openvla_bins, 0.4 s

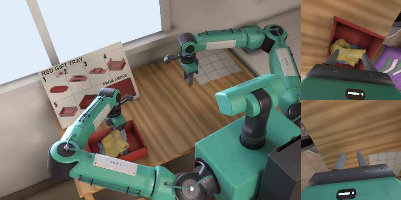R 174 -92 1595, 9 69 72, -36 -65 67, 38. L -135 145 1519, 14 76 64, 52 49 -70, 75. Base. Camera 2040, -9 -68 -72

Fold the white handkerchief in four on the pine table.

132 125 131 129 122 123 88 129 134 134 128 128 128 174 128 128 128
